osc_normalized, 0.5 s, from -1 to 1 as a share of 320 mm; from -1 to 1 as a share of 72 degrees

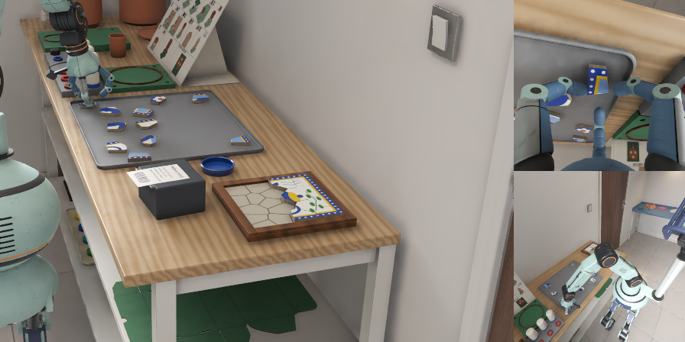R 345 -330 20, 4 -24 -97, 94 -32 12, 42, tips 0 -29 132, 25 14 133, -25 15 133. Base. Camera -1803 6 813, 85 -33 -42, -34 -94 4

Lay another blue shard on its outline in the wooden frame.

[-0.009, 0.010, -0.018, 0.000, 0.000, 0.000, 0.41, 0.000, 0.000, 0.000, 0.000, 0.000, 0.000, 0.000, 0.000, 0.000, 0.000, 0.000, 0.000]
